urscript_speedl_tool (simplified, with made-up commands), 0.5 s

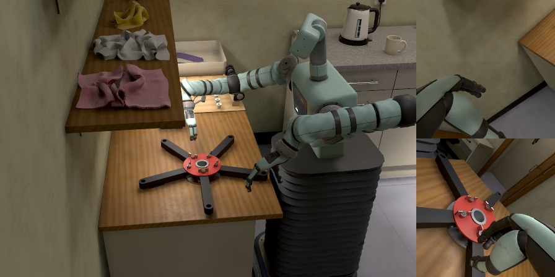R -68 1015 1622, 1 100 1, 15 1 -99, 21, tips 12 22 105, 20 56 105, 5 56 105. L 164 812 1034, 0 100 0, 96 0 29, 81, tips 13 10 103, 18 -89 104, 3 -90 105. Base. Camera 1123, 0 54 84, 100 0 0

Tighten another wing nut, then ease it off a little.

right: speedl(in_tool([-0.020, 0.138, 0.051, 0.00, 0.00, -0.31]), a=5)
right: rq_move(188)
right: set_thumb([0.000, 0.000, 0.000])
right: set_index([0.000, 0.000, 0.000])
right: set_middle([0.000, 0.000, 0.000])
left: speedl(in_tool([-0.002, 0.000, 0.001, 0.00, 0.00, 0.00]), a=5)
left: rq_move(0)
left: set_thumb([0.000, 0.000, 0.000])
left: set_index([0.000, 0.000, 0.000])
left: set_middle([0.000, 0.000, 0.000])
set_base([0.000, 0.000, 0.000])
